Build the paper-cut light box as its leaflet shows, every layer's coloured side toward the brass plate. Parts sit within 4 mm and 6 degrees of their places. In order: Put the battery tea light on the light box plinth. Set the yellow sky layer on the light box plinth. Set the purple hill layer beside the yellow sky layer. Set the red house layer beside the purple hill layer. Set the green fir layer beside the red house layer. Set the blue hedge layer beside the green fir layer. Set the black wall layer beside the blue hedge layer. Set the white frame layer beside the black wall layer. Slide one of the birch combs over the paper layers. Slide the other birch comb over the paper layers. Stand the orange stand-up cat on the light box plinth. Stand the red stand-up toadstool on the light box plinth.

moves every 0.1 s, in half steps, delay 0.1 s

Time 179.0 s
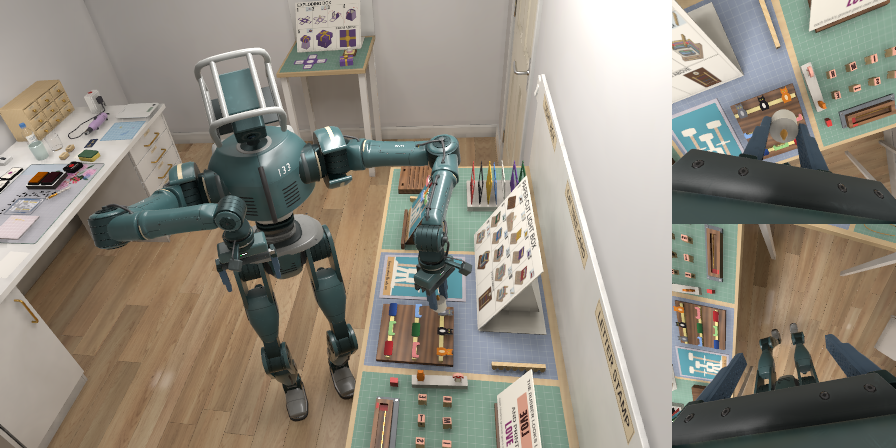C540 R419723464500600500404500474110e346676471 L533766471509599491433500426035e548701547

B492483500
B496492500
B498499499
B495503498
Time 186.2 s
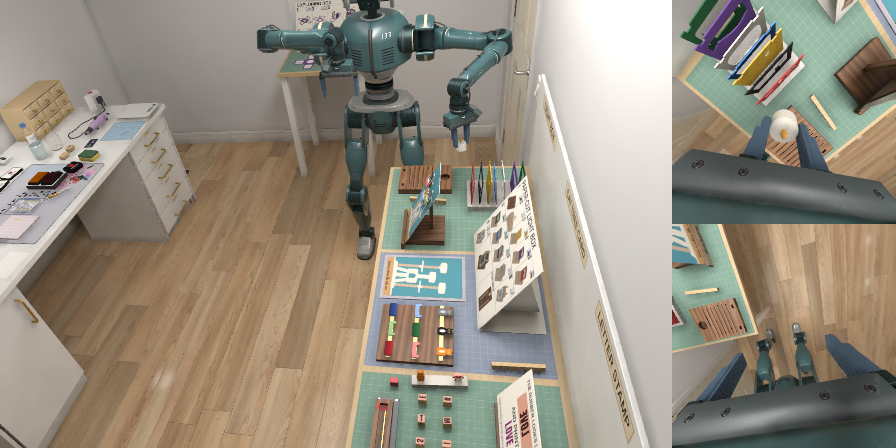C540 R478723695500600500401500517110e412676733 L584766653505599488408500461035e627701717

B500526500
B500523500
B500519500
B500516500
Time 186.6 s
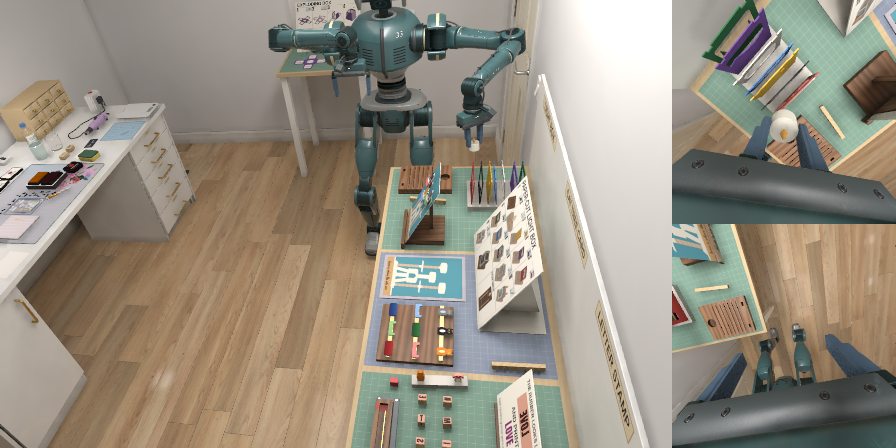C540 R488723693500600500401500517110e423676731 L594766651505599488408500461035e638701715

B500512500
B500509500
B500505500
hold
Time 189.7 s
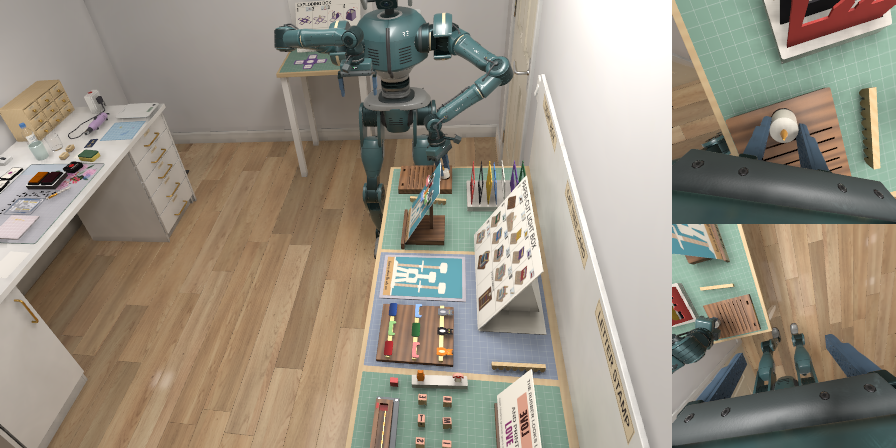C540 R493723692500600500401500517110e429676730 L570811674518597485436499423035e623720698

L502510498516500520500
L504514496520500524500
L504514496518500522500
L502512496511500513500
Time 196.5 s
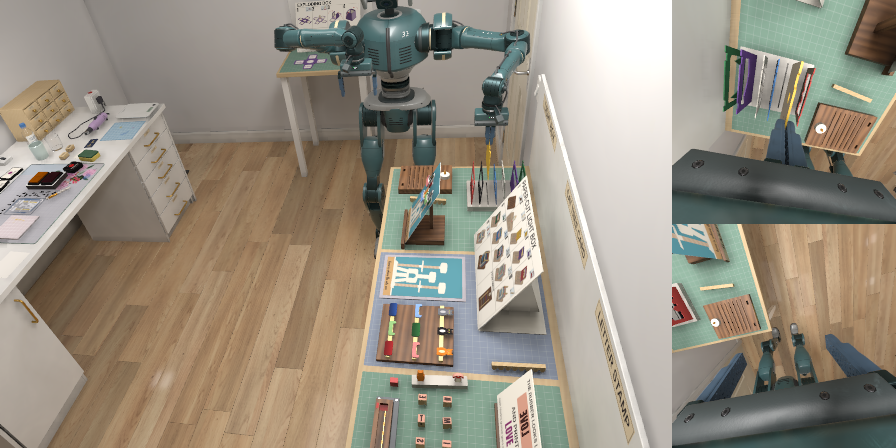C540 R493723692500600500401500517110e429676730 L604759645499600500401499516001e641702711

L429502559498500500500e505494507
L423526564498500500500e502498502
L421534564498500500500e496502496
L421538564498500502500e493506491
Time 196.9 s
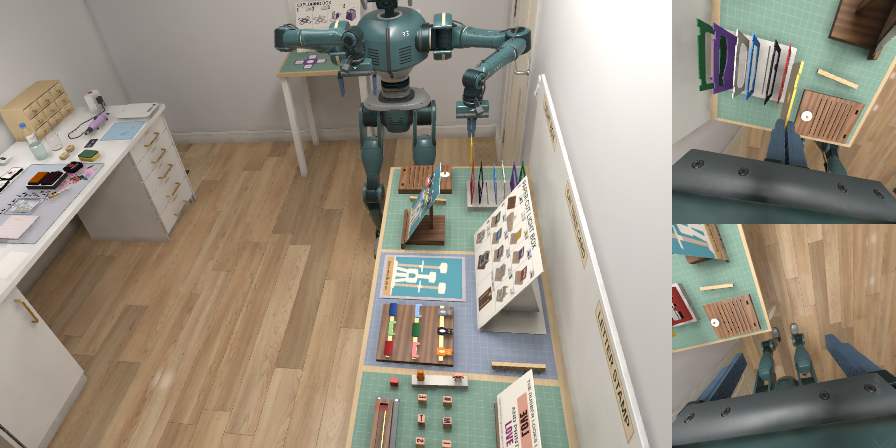C540 R493723692500600500401500517110e429676730 L589760658499600497401500516001e642700712

L423540564498502502500
L425540562498502500500
L425544560498500500500
L432554555498500502500
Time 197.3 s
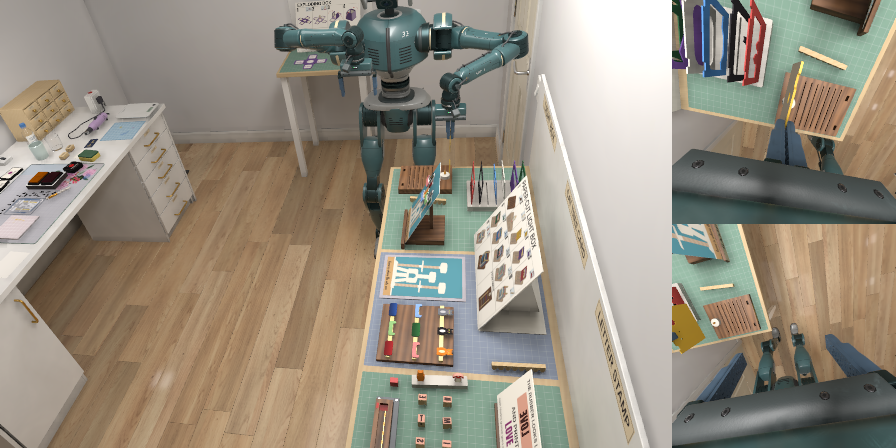C540 R493723692500600500401500517110e429676730 L572768671500600495401500517001e639701709

L443564548498500502500
L465564530e470518477
L484554514e481516486
L496532504
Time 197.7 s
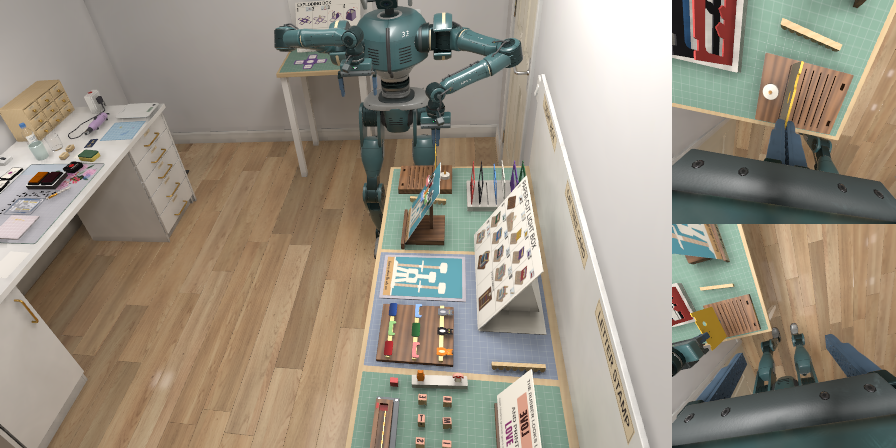C540 R493723692500600500401500517110e429676730 L562782680499600494401500516001e632706703

hold
hold
hold
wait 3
L503508494
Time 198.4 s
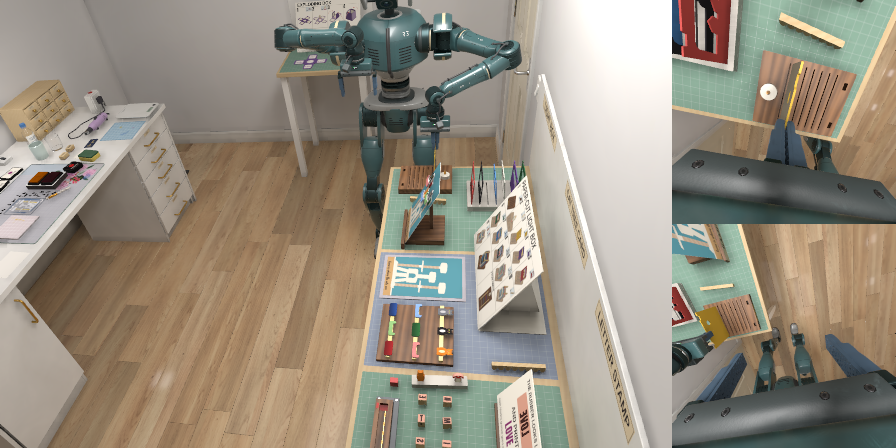C540 R493723692500600500401500517110e429676730 L562784680499600494401500516001e631707702

L505514490
L505516492
L502514498
L500514500
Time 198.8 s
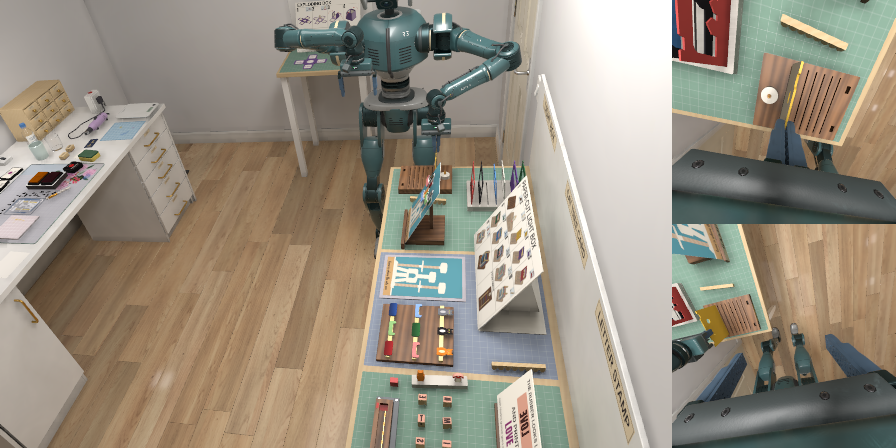C540 R493723692500600500401500517110e429676730 L563787678499600494401500516001e631709702

L500512500
L500508504
L501506508
L501508506
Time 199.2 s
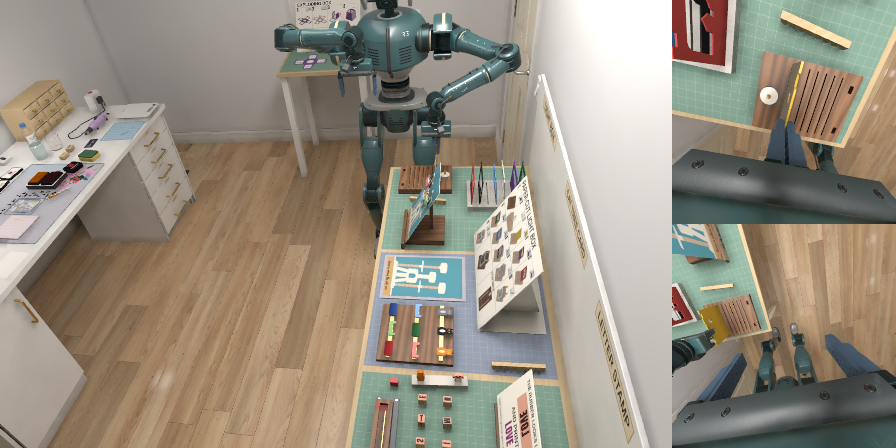C540 R493723692500600500401500517110e429676730 L563789679499600494401500516001e631710702

L500512502
L499516494508500499500
L497518490512500497500
L497512492510500497500
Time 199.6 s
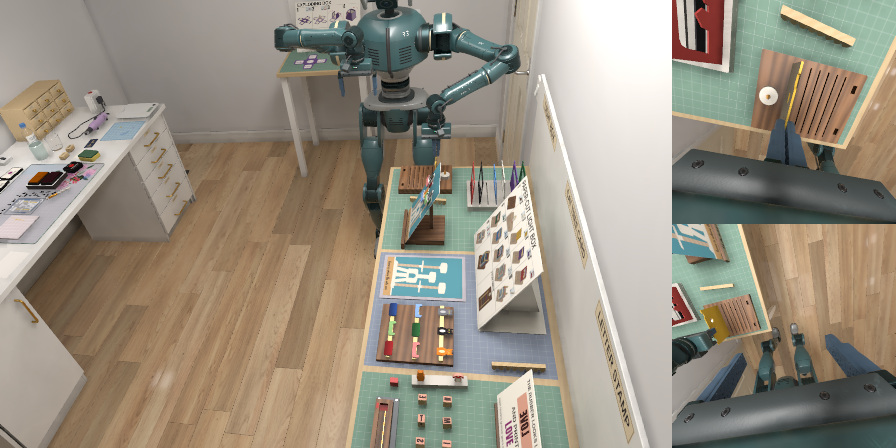C540 R493723692500600500401500517110e429676730 L563792678500600498401500516001e630711702

hold
hold
hold
L500502500500500500510
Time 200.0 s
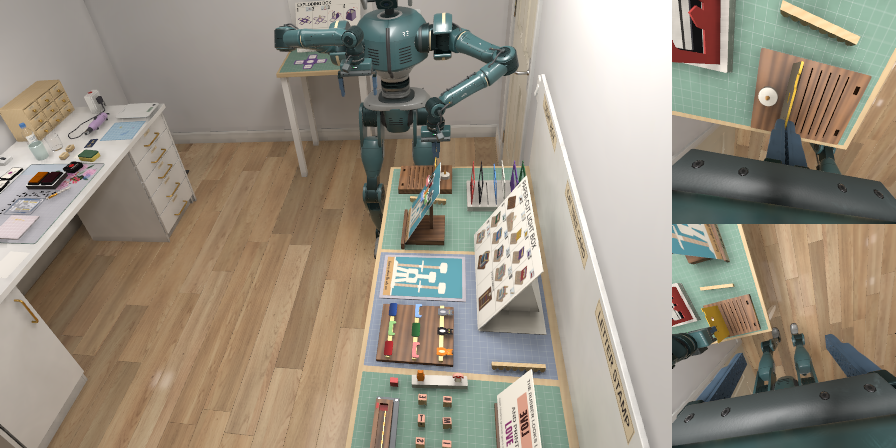C540 R493723692500600500401500517110e429676730 L562793678501600500401501516001e628712700

L500502500500500500508
hold
hold
L500494498
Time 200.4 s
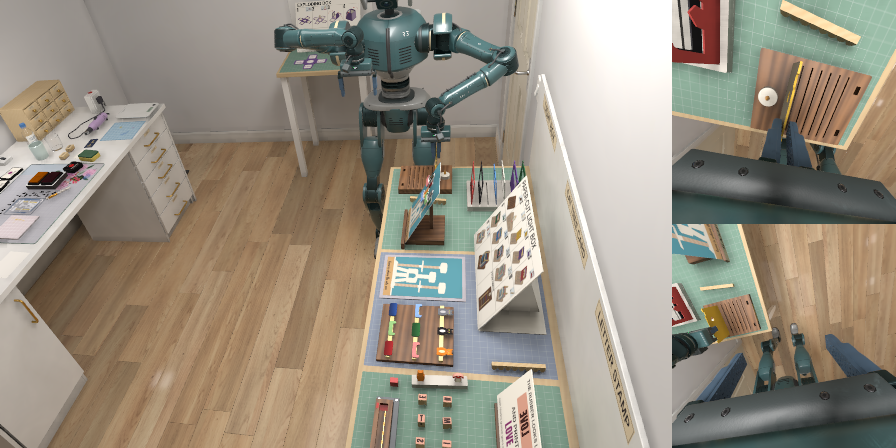C540 R493723692500600500401500517110e429676730 L562793678501600500401501516009e628712700

L504466496
L515440492500500500516
L543440476
L573456460e545474535
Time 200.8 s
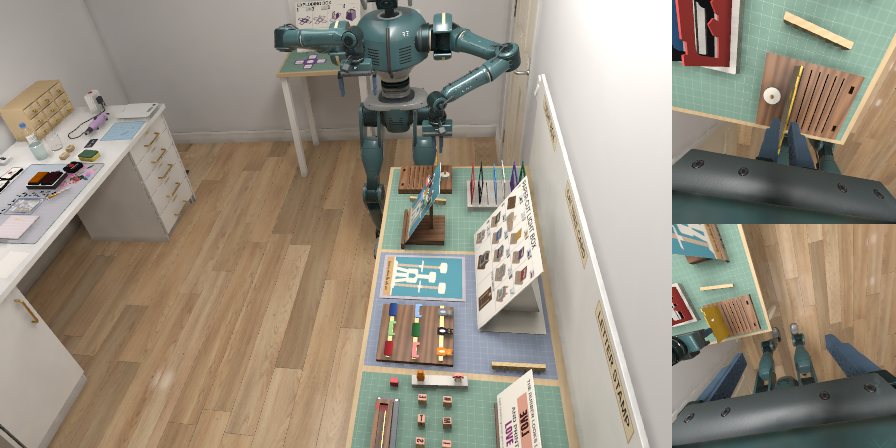C540 R493723692500600500401500517110e429676730 L565785677500600500401500517018e631709702

L590478447
L595494444
L597504444
L596506446
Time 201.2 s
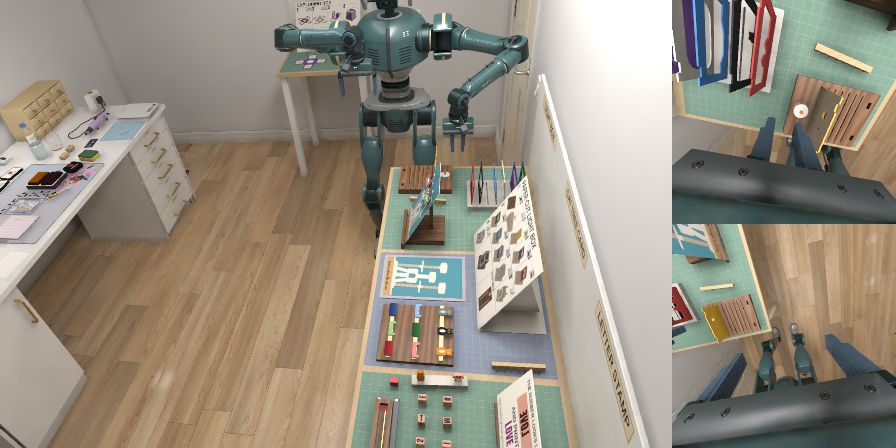C540 R493723692500600500401500517110e429676730 L584781665500600500401500516025e640706709

L596506446
L595506444e512500515
L595506444e505498507
L595504444e502504500
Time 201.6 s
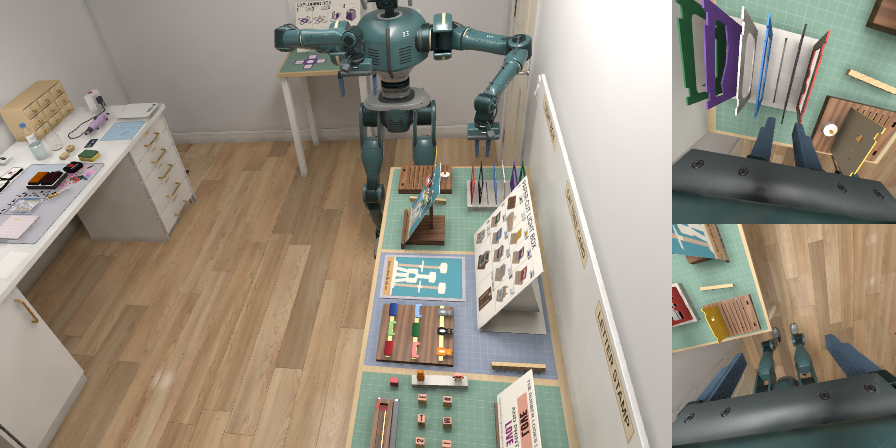C540 R493723692500600500401500517110e429676730 L605782653500600500401500516025e644707714

L594504446500500500500e496506496
L590508449e489506489
L569516461
L545522475
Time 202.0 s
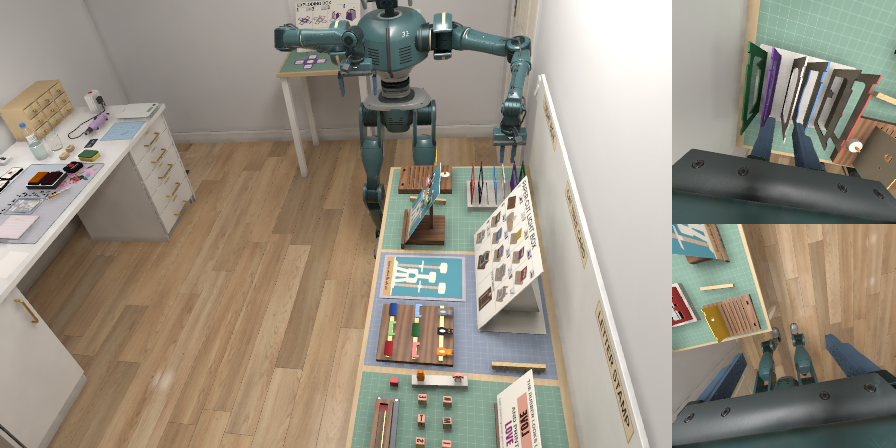C540 R493723692500600500401500517110e429676730 L624783642500600501401500516025e643708712

L520516486
L507508495
L500500498498498500500
hold
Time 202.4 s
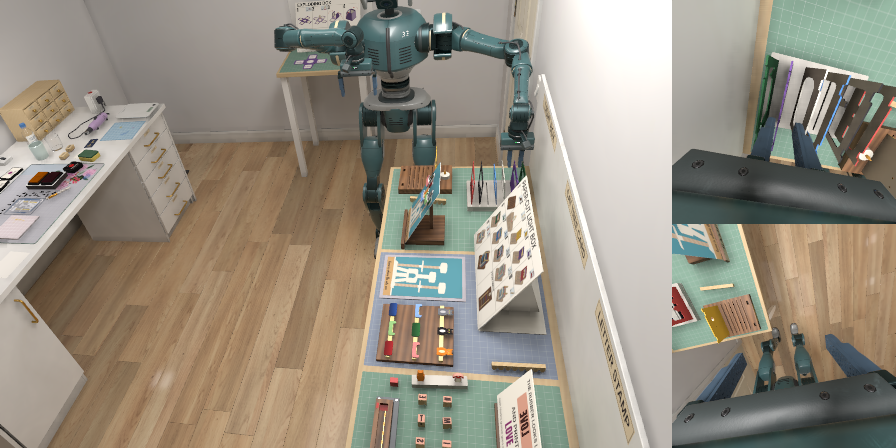C540 R493723692500600500401500517110e429676730 L628786640500600500401500516025e641710710

hold
hold
hold
L500516502500500502500
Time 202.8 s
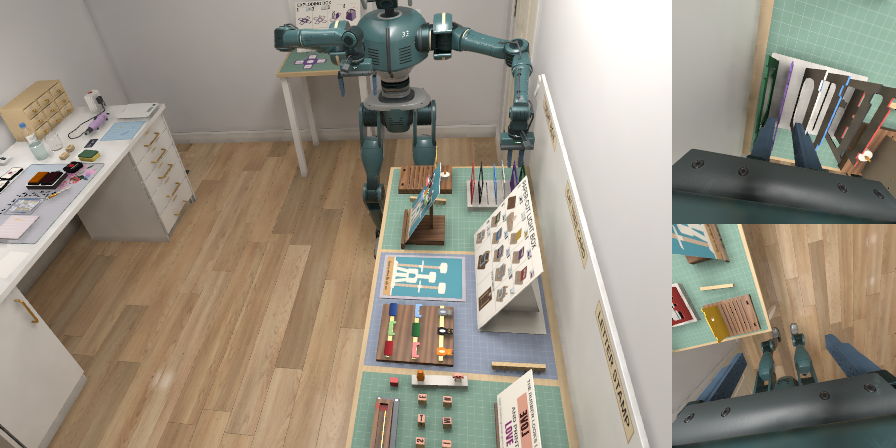C540 R493723692500600500401500517110e429676730 L628786640500600500401500516025e641710711

L500532502
L500538500500500502500
L500528498
L500516500
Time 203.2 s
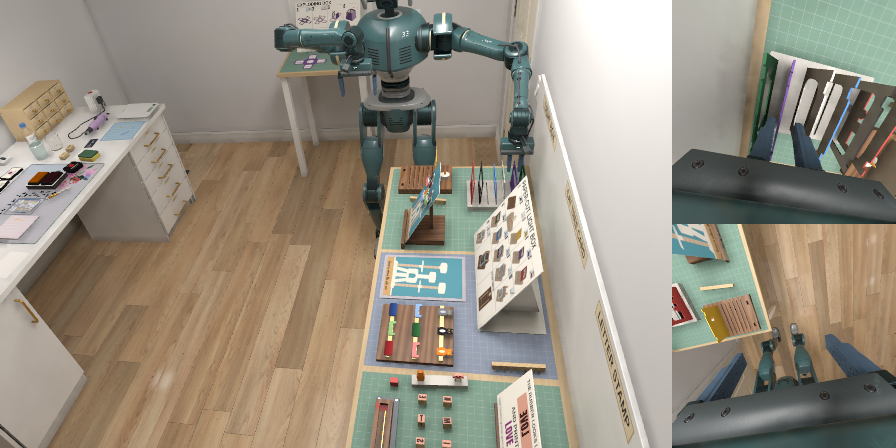C540 R493723692500600500401500517110e429676730 L628792640499600500401499516025e641713710

hold
hold
L500500500500500500495
hold
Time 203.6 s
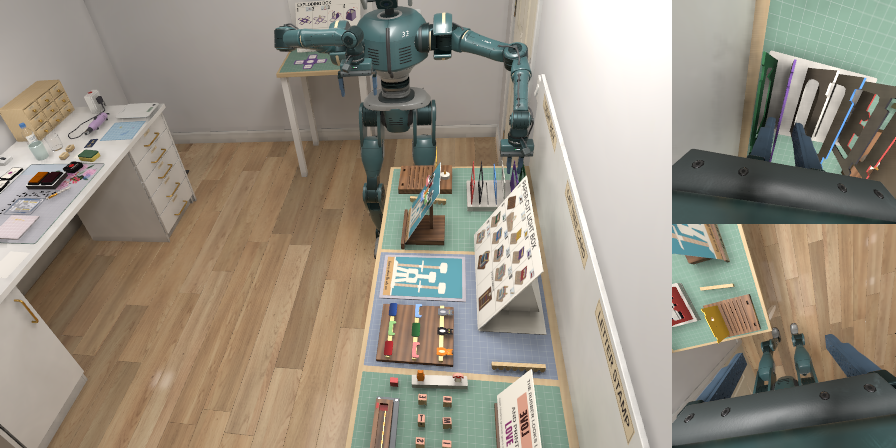C540 R493723692500600500401500517110e429676730 L628793640499600499401499516025e640714710

L500500500500498500495
L500500500500500500495
L500500500500500500495
L500500500500500500495
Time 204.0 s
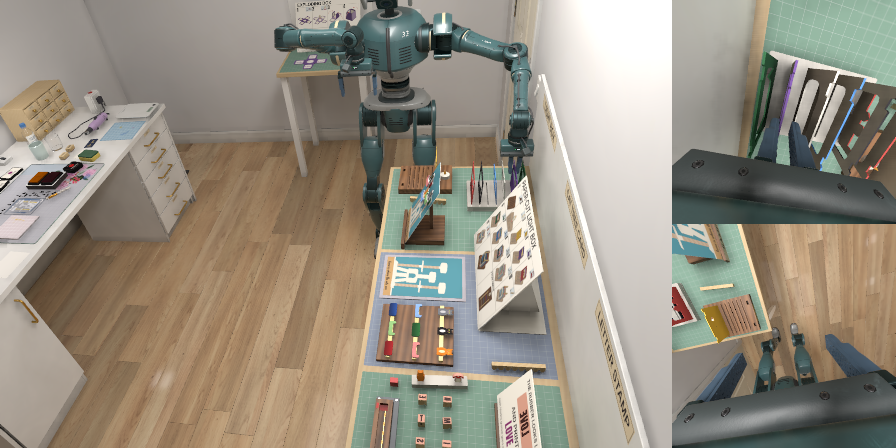C540 R493723692500600500401500517110e429676730 L628793640499600499401499515012e640714710

L500500500500500500497
L500500500500500500497
L500500500500500500497
hold
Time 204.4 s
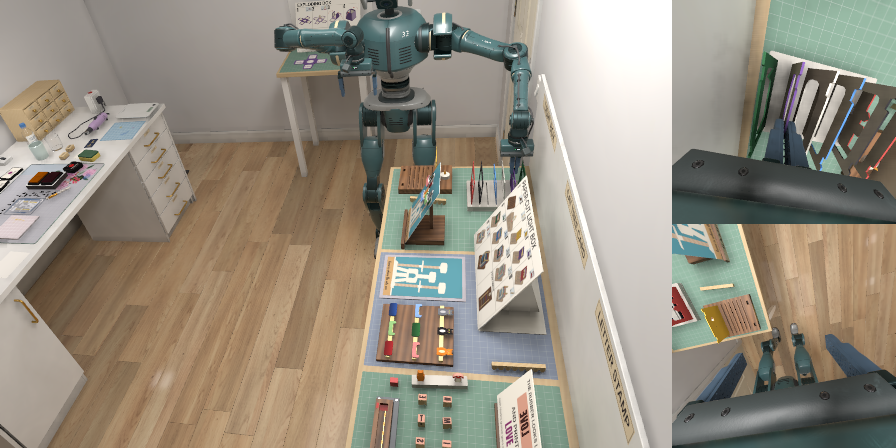C540 R493723692500600500401500517110e429676730 L628793640499600499401499515002e640714710

hold
hold
L500474500500500500497
L500446500
L500418500
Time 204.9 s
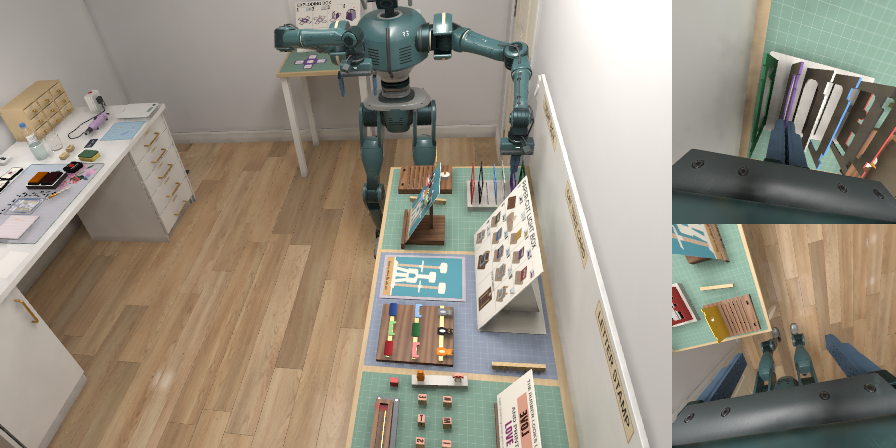C540 R493723692500600500401500517110e429676730 L628790640499600499401499515002e641713710

Re500500500 L498404502500500500504e513460513
L494396503e511458513
L483396510500500500500e511462513
L457414524
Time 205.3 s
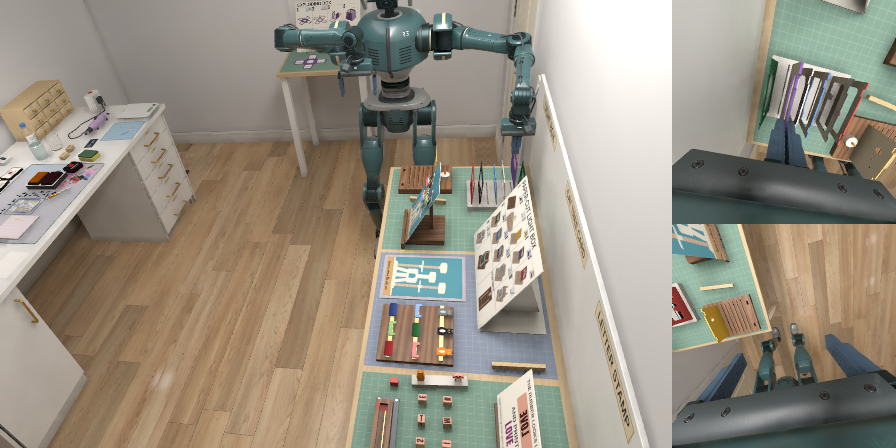C540 R493723692500600500401500517110e429676730 L627769640499600499401499515002e644705713

L431436539498500500500
L416460549
L410474553
L406480554500500500500e500488502
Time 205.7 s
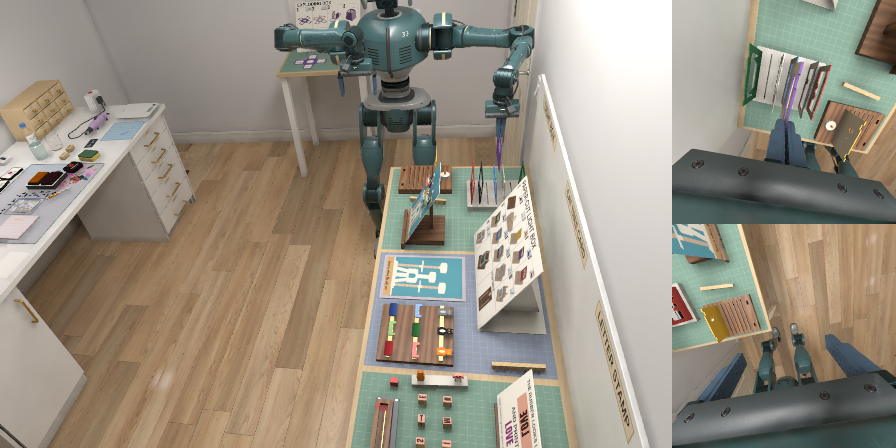C540 R493723692500600500401500517110e429676730 L612756649499600497401499515002e647701717

L404482554498502500500e494486495
L404484554e489488489
L404484554e486488484
L404482554500500502500e476482477
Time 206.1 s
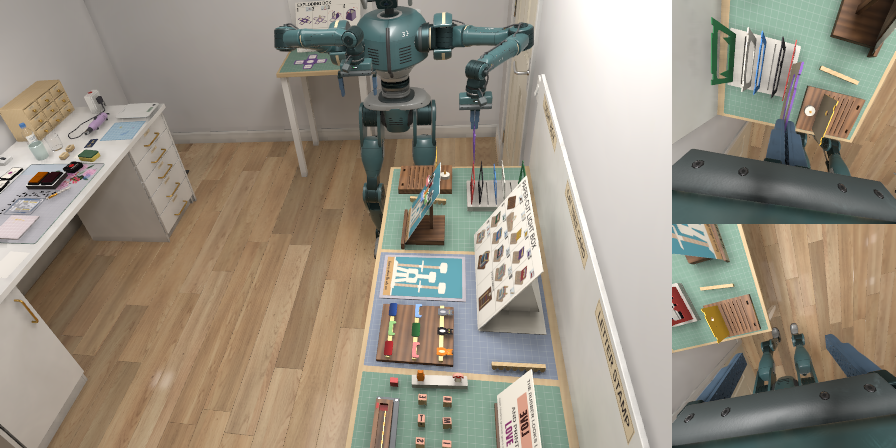C540 R493723692500600500401500517110e429676730 L592753661500600496401500516002e646698716

L406482554498500502500
L406484554
L406492552498500500500
L412518549
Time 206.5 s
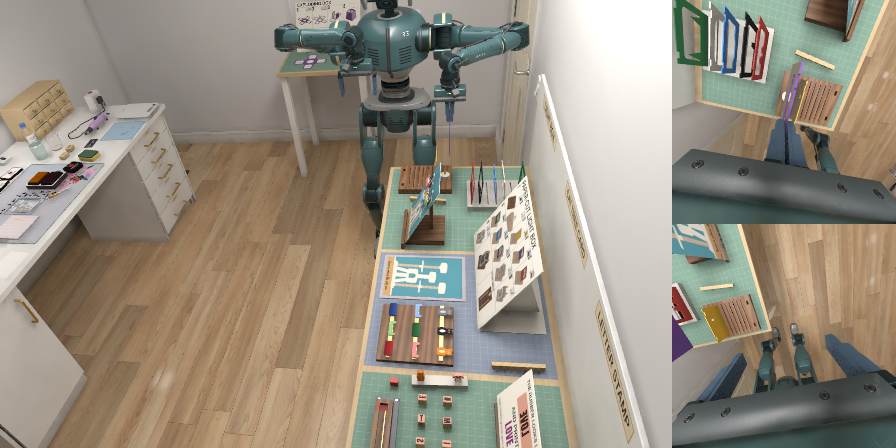C540 R493723692500600500401500517110e429676730 L571749673499600495401500516002e640695711

L425548544e456502463
L451578529500502502500e465520470
L474598515e478536478
L491608505e490546485
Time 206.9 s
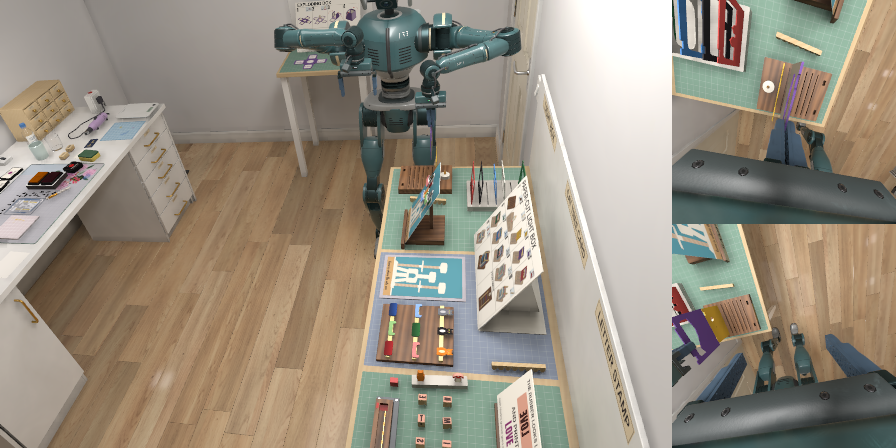C540 R493723692500600500401500517110e429676730 L558761680499600494401500517002e630695703

L500606502e491544489
L500588500
L500564500
L500534500
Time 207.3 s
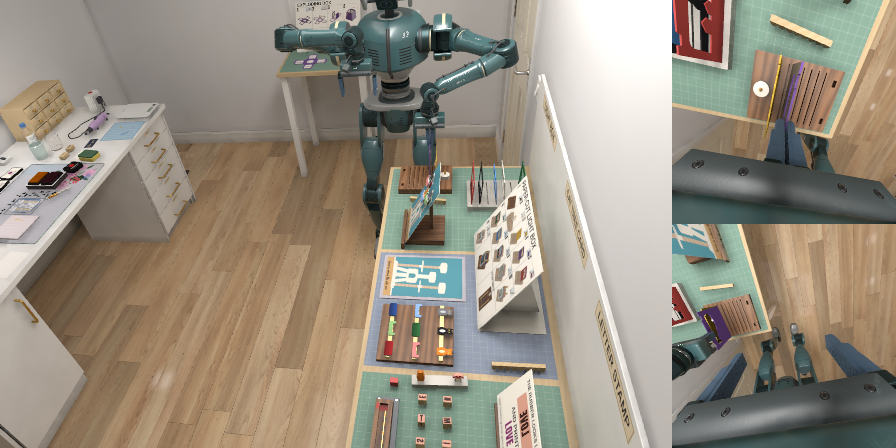C540 R493723692500600500401500517110e429677730 L557782681499600494401500517002e628705700

hold
hold
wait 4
L505508494
L509514489
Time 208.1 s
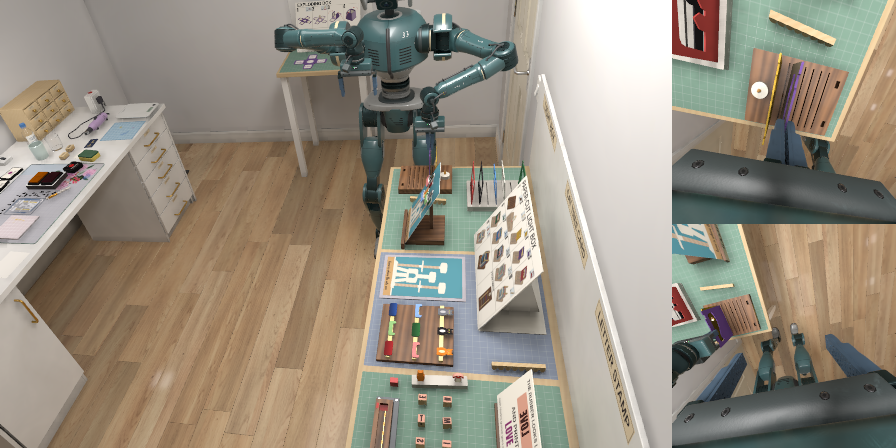C540 R493723692500600500401500517110e429677730 L557785681499600494401500517002e627707699

L507516493
L502514498
L498512500
L500512500
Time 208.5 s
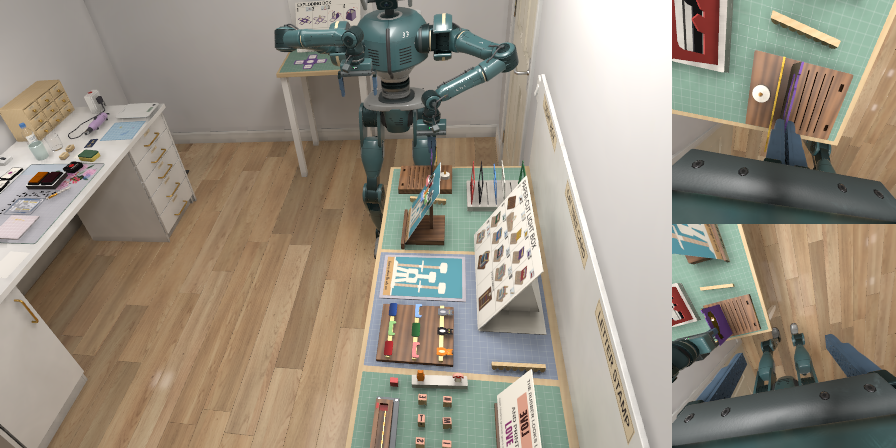C540 R493723692500600500401500517110e429677730 L558788679499600494401500517002e627708700

L502510504
L501506508
L499506506
L500512502502500500500
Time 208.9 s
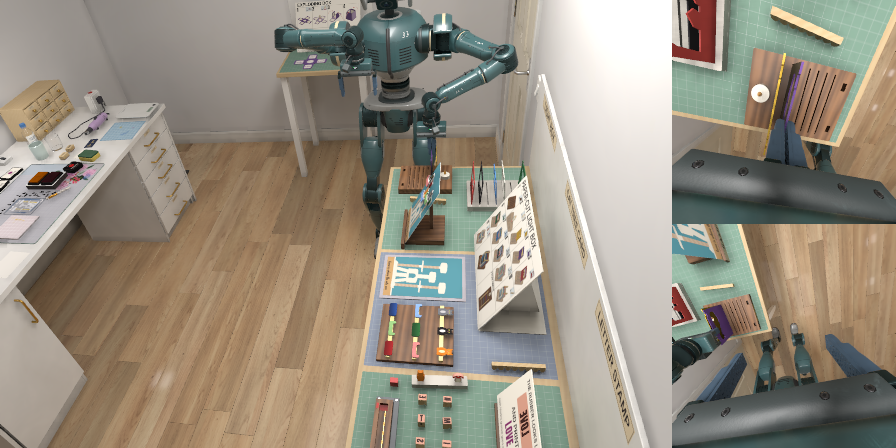C540 R493723692500600500401500517110e429677730 L558790680499600494401500517002e627709700

L499518494508500499500
L497518490512500497500
L499512492510500499500
hold
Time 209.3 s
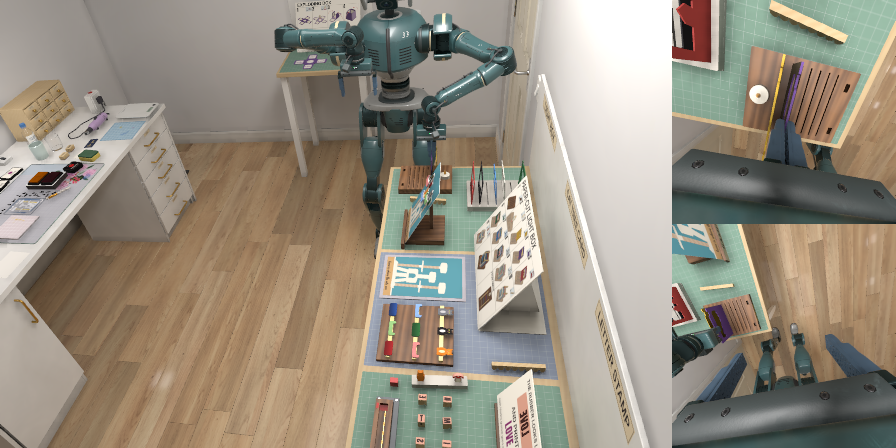C540 R493723692500600500401500517110e429677730 L558793679500600498401500517002e625711698

hold
hold
L500500500500500500510
L500500500500500500507
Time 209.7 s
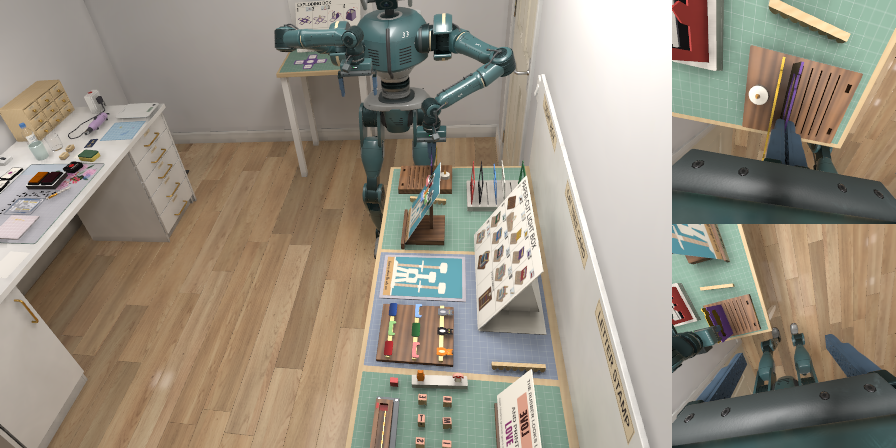C540 R493723692500600500401500517110e429677730 L558793679500600500401500517002e625711698

hold
hold
L500494498
L502470496
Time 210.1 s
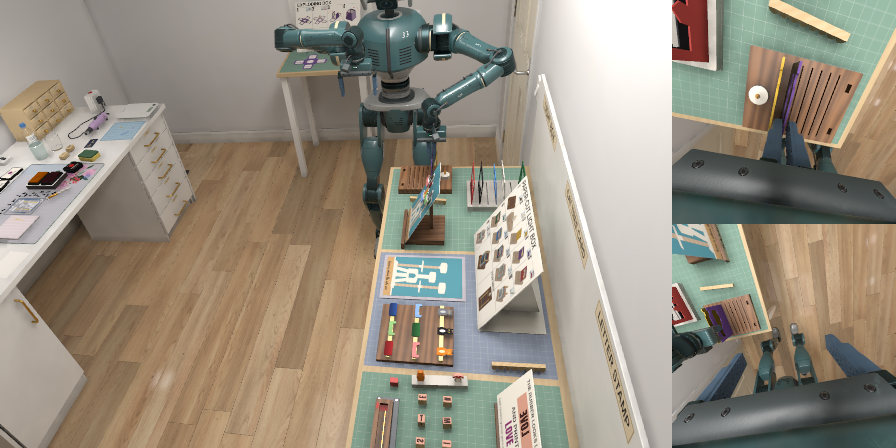C540 R493723692500600500401500517110e429677730 L558793679500600500401500517008e625711698

Re500500498 L509446491500500500517e512468505
L529442471
L552454447
L566476433500498500500
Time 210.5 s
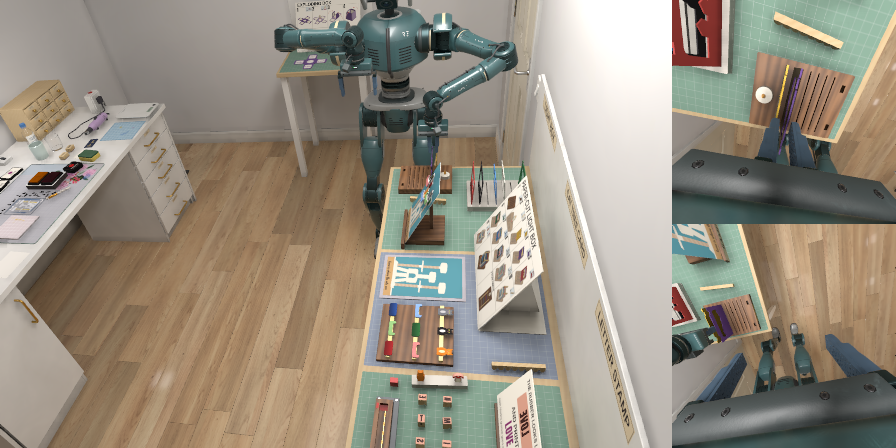C540 R493723692500600500401500517110e429677730 L561784676500600500401500517019e628706700

L570494429
L572506427
L572508427
L570508429e500502500
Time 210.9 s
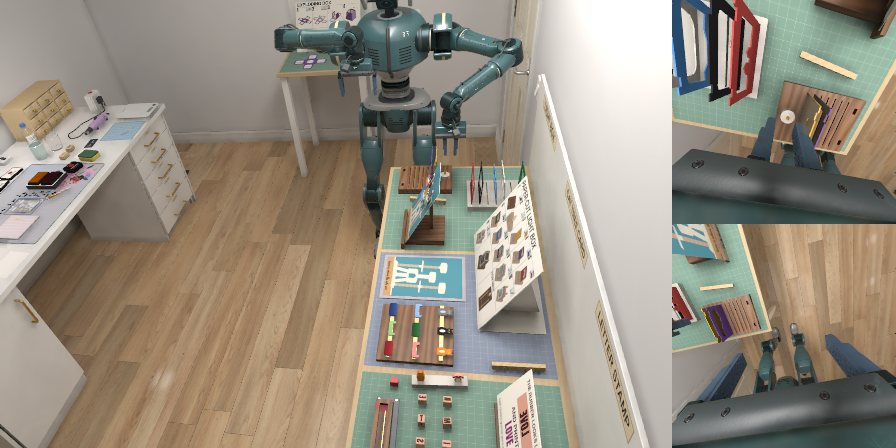C540 R493723692500600500401500517110e429677730 L576782661499600500401499516025e634706704

L568510433500498498500
L550516449
L531524469
L514518485
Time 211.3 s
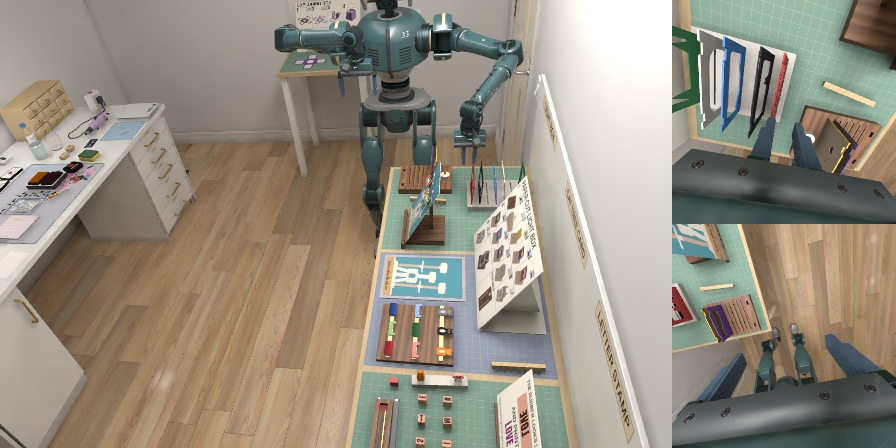C540 R493723692500600500401500517110e429677730 L589784647500600501401500515025e633708704

hold
hold
hold
hold
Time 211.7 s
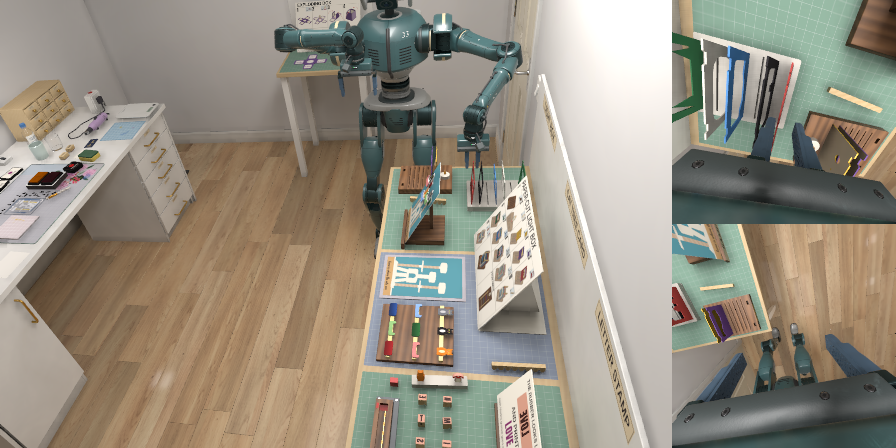C540 R493723692500600500401500517110e429677730 L591786645500600500401500515025e633709703

hold
hold
L502514502
L502528502
L502532502
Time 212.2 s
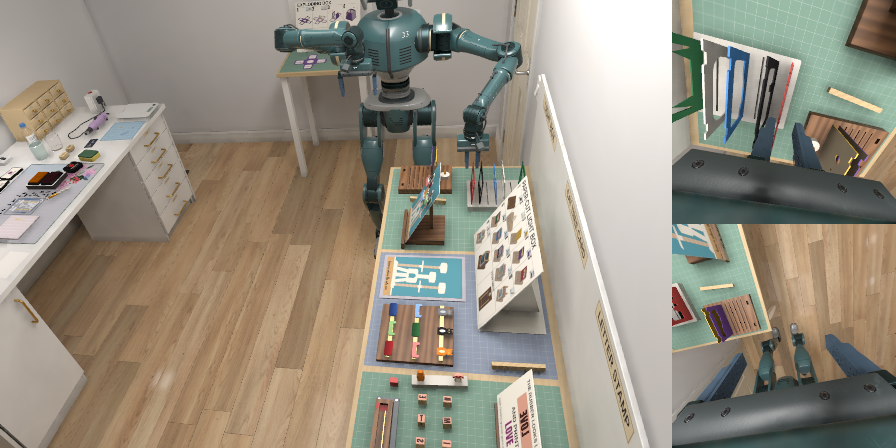C540 R493723692500600500401500517110e429677730 L591787645500600500401500515025e633709703

L500526502500502500500
L500516500
hold
hold
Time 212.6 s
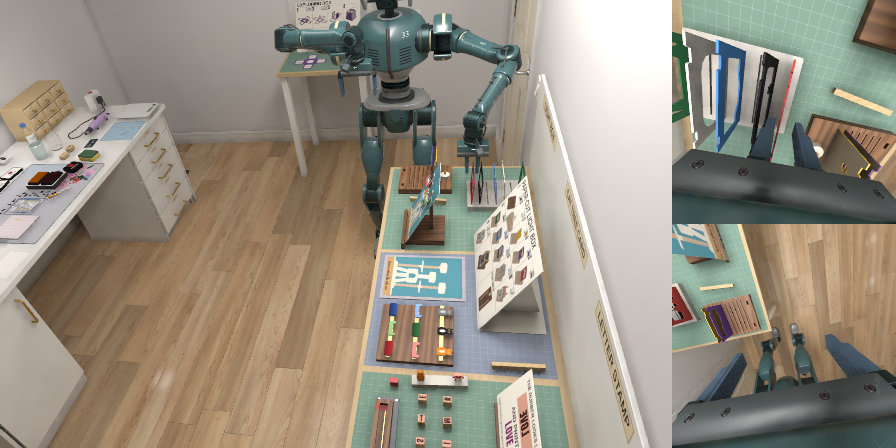C540 R493723692500600500401500517110e429677730 L591793646500600500401500516025e632712703

L500500500500500500495
hold
L500500500500500500495
hold
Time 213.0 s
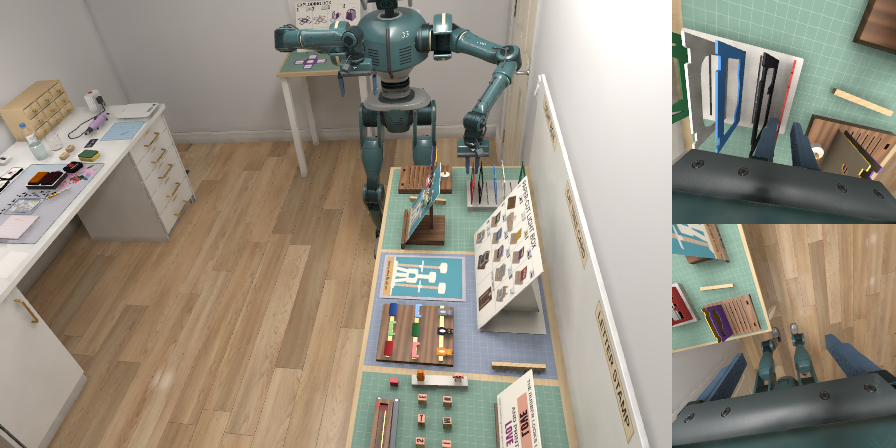C540 R493723692500600500401500517110e429677730 L591793646500600500401500516020e632712703

L500500500500500500495
hold
L500500500500500500497
hold
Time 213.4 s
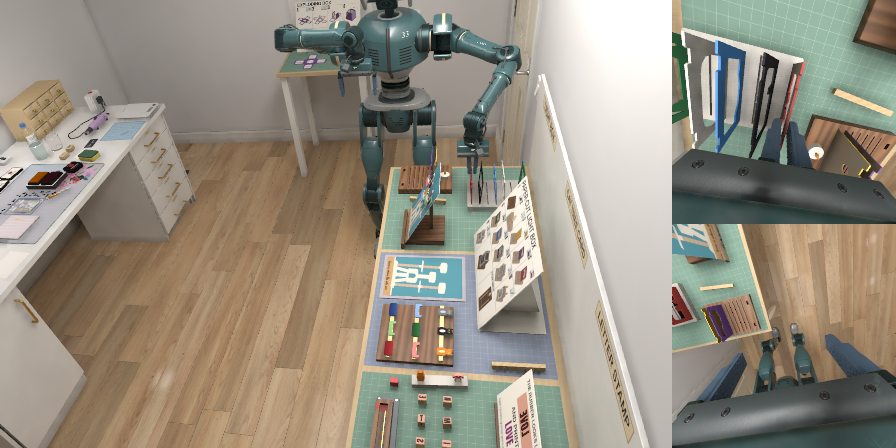C540 R493723692500600500401500517110e429677730 L591793646500600500401500516010e632712703

L500500500500500500497
hold
hold
hold
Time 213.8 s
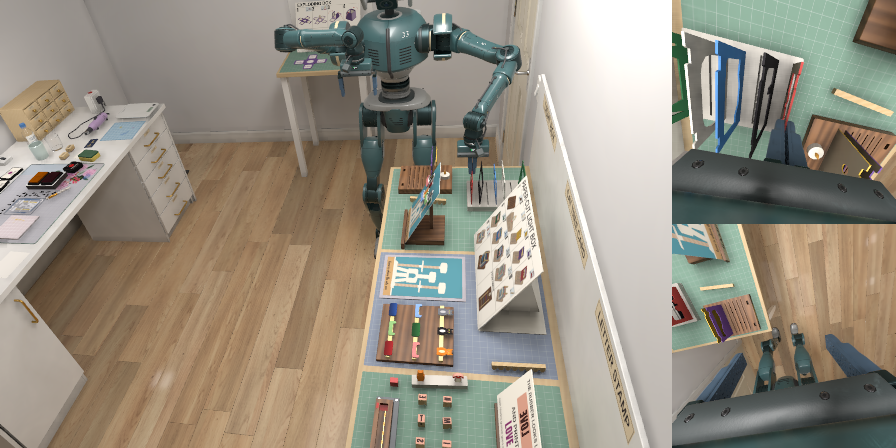C540 R493723692500600500401500517110e429677730 L591793646500600500401500516002e632712703

L500474500
L500448500500500500504
L500424500e511464509
L498410500e509456509
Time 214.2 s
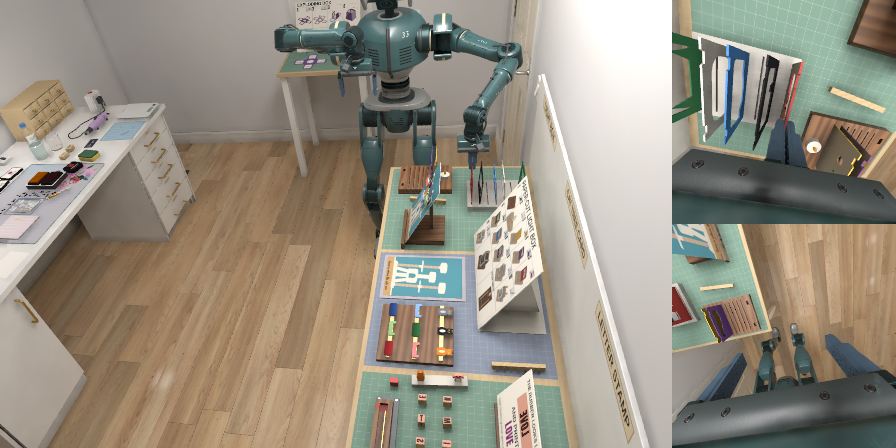C540 R493723692500600500401500517110e429677730 L591786646500600500401500516002e633710703

L496400502
L491400509
L473408525498500500500
L451426547
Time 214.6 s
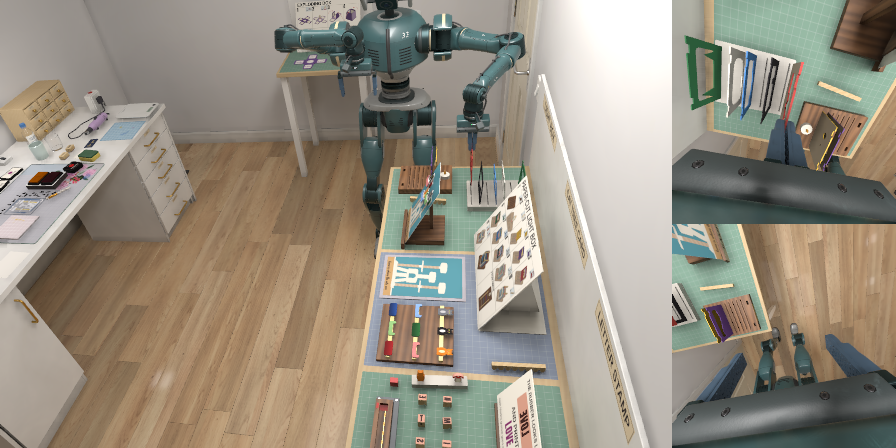C540 R493723692500600500401500517110e429677730 L590765647500600500401500516002e635701706

L435446559498500500500
L429462565498500502500e498476502
L426472569498500502500
L424476570498500502500
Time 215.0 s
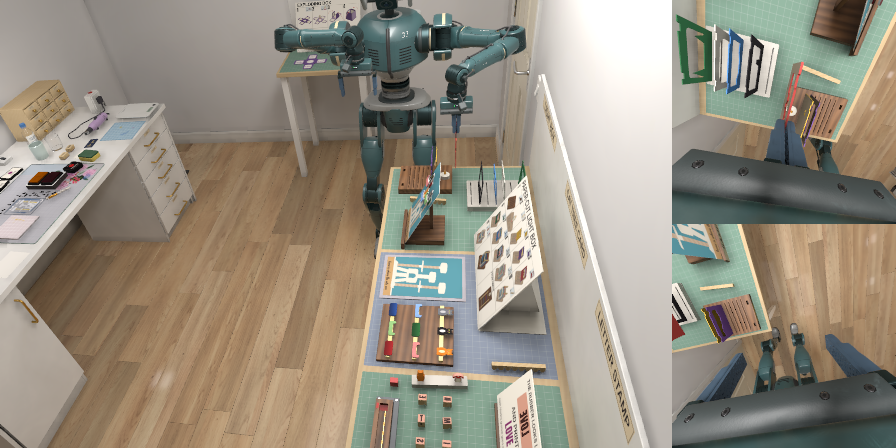C540 R493723692500600500401500517110e429677730 L576754660500600497401500516002e636696707

L424480570498502500500
L426488569498502502500
L431516563498500502500e466490478
L442548554498500502500
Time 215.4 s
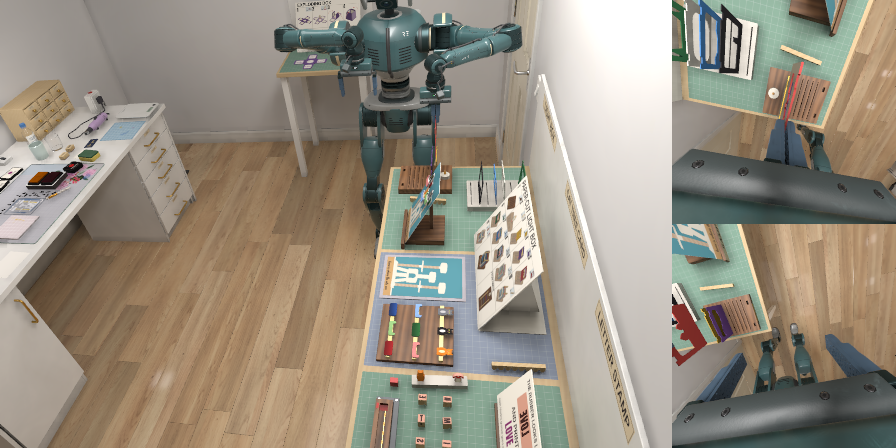C540 R493723692500600500401500517110e429677730 L560751675499600495401500517002e631692704

L462578534
L482596516
L495604506
L498600502e491540489
